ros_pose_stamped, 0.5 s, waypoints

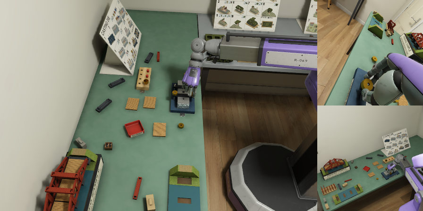R 637 -82 77, -1 0 -100, 22 98 0, 16, tips 14 31 121, 24 63 123, 6 62 122, -8 30 76, -18 32 68. Base. Camera 758 807 975, 3 -66 -75, -100 -7 2
pose: {position: {x: 0.6367, y: -0.0817, z: 0.0765}, orientation: {x: -0.111, y: -0.994, z: 0.001, w: 0.005}}
gripper: {position: 0.0163}
thumb: {thumb_x: 0.0137, thumb_y: 0.0312, thumb_z: 0.1214}
index: {index_x: 0.0242, index_y: 0.0633, index_z: 0.1228}
middle: {middle_x: 0.0056, middle_y: 0.0616, middle_z: 0.1217}
ring: {ring_x: -0.0082, ring_y: 0.0303, ring_z: 0.0757}
little: {little_x: -0.0178, little_y: 0.0319, little_z: 0.0680}
base: {forward: 0.0000, left: 0.0000, turn_left: 0.000}

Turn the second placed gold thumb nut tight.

pose: {position: {x: 0.6366, y: -0.0822, z: 0.0769}, orientation: {x: -0.564, y: -0.826, z: 0.001, w: 0.002}}
gripper: {position: 0.0013}
thumb: {thumb_x: 0.0193, thumb_y: 0.0547, thumb_z: 0.1113}
index: {index_x: 0.0217, index_y: 0.0491, index_z: 0.1188}
middle: {middle_x: 0.0051, middle_y: 0.0507, middle_z: 0.1181}
ring: {ring_x: -0.0080, ring_y: 0.0285, ring_z: 0.0688}
little: {little_x: -0.0158, little_y: 0.0297, little_z: 0.0602}
base: {forward: -0.0001, left: 0.0003, turn_left: 0.000}
